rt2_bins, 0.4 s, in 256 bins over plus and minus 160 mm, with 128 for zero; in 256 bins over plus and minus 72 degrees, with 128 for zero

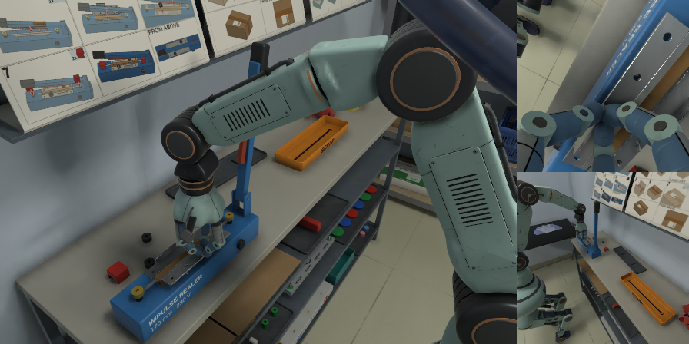R 441 119 938, -2 1 -100, 100 1 -2, 0, tips 0 -8 146, 4 4 146, -5 4 146. Base. Camera 51 498 1489, 47 -68 -57, -82 -58 1

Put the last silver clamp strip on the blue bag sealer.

0 128 128 118 128 128 129 159 128 128 128 128 128 128 128 128 128 128 128 128
